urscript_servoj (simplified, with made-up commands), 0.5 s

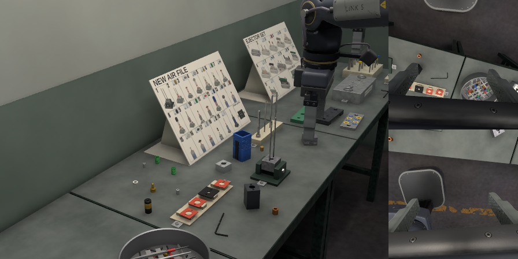R joints 31 -6 16 93 -18 87 -14, 334 -377 395, 0 0 -100, 0 -100 0, 110. L joints -35 19 2 97 -17 77 42, 373 49 343, 0 0 -100, 0 100 0, 110. Torso joints 542. Base. Camera 254 945 721, 36 -84 -41, -92 -39 -2
right: servoj([0.5354, -0.0974, 0.2844, 1.6279, -0.3114, 1.5195, -0.2464])
right: rq_move(0)
left: servoj([-0.6090, 0.3238, 0.0327, 1.6939, -0.2958, 1.3491, 0.7393])
left: rq_move(0)
set_torso([0.542])
set_base([0.000, 0.000, 0.0000])

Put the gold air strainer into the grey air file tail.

left: servoj([-0.6092, 0.3245, 0.0326, 1.6931, -0.2959, 1.3502, 0.7395])
set_base([0.097, -0.101, -0.0022])
